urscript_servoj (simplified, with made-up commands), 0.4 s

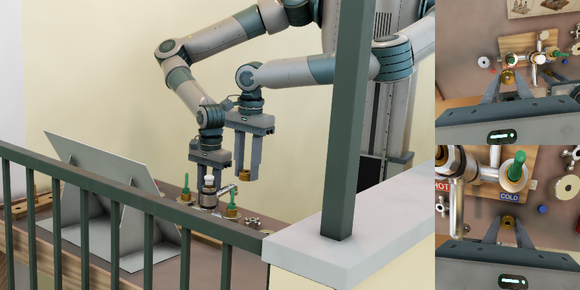R joints 45 57 -82 112 -125 71 -111, 443 -330 24, -1 0 -100, -18 -98 0, 38. L joints 79 -5 -101 78 -99 78 -105, 551 -157 174, 0 -1 -100, -18 -98 1, 39. Torso joints 897. Base. Camera 2035 572 701, -84 -47 -26, -49 87 4
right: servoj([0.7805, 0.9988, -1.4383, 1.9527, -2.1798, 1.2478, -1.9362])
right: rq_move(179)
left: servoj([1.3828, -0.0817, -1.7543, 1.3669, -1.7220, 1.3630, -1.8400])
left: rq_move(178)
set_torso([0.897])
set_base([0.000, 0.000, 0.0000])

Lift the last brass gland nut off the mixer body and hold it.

right: servoj([0.7718, 0.9904, -1.4487, 1.9341, -2.1939, 1.2291, -1.9349])
right: rq_move(203)
left: servoj([1.3814, -0.0832, -1.7550, 1.3643, -1.7227, 1.3624, -1.8396])
left: rq_move(203)
set_base([0.000, 0.000, -0.0003])
